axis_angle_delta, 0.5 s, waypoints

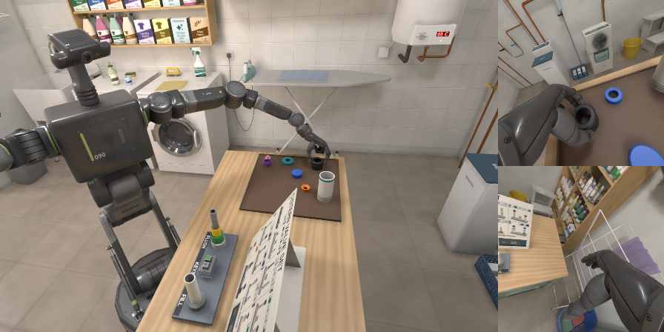R 543 -268 1319, 0 0 -100, 100 0 0, 96, tips 15 -12 123, 21 106 124, 4 106 125, -13 107 122, -28 104 102. L 348 795 897, 22 -19 -96, -65 -76 0, 52, tips 15 -11 125, 24 -78 126, 6 -78 126, -10 -40 66, -21 -39 60. Base. Camera 1071 -82 1654, -68 46 -57, 59 80 -6

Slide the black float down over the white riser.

right position: 0.0 0.0 0.0; rotation: 0.33 0.92 0.19 0.1
left position: 1.7 -4.9 3.4; gripper: 3.4; thumb: 0.1 -2.1 -0.3; index: -0.1 1.0 -0.2; middle: 0.0 1.0 -0.3; ring: 0.0 0.0 -0.5; little: 0.1 0.0 -0.3
base: 0.0 0.0 0.0
